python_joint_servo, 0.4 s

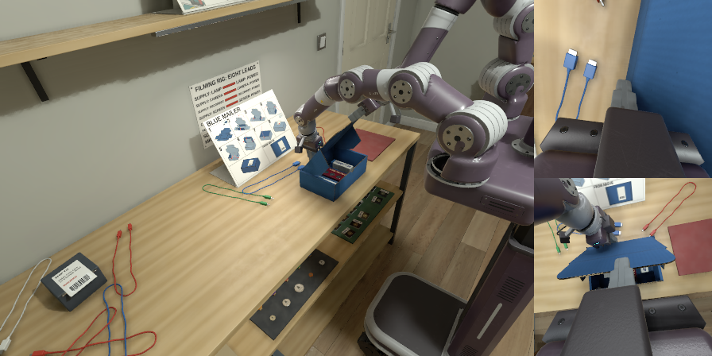R joints -40 7 32 117 66 -29 -32, 437 -8 284, 69 -1 -72, -1 -100 0, 0. L joints -11 66 22 45 19 45 -93, 581 33 80, 1 -24 -97, -100 2 -1, 0. Torso joints 799. Base. Camera -17 899 751, 58 -57 -58, -74 -66 -9
right.servo_j([-0.692, 0.118, 0.567, 2.046, 1.157, -0.510, -0.559])
right.gripper.move(0.000)
left.servo_j([-0.195, 1.158, 0.381, 0.782, 0.340, 0.793, -1.630])
left.gripper.move(0.000)
torso.move(0.799)
base.move(0.000, 0.000, 0.000)

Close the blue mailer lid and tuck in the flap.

right.servo_j([-0.711, 0.129, 0.650, 2.020, 1.073, -0.546, -0.443])
left.servo_j([-0.196, 1.162, 0.377, 0.779, 0.333, 0.796, -1.623])
